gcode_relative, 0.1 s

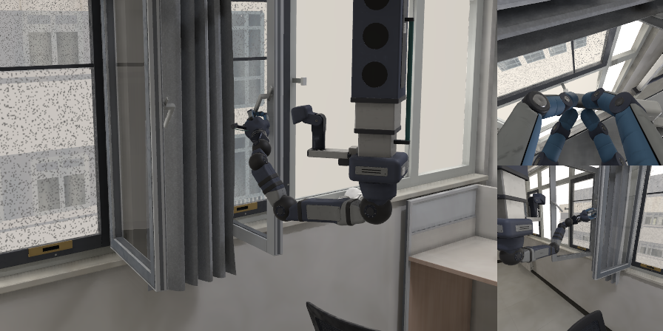R 559 -346 1695, 42 -83 37, -85 -21 48, 11, tips 0 -14 147, 14 0 146, -1 13 146, -15 0 147. Base. Camera -469 2422 2049, 35 -92 -18, -93 -36 -1

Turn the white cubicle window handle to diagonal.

G91 G1 X2.2 Y-1.7 Z2.6 A0.4 B-1.0 C0.3 S12.0
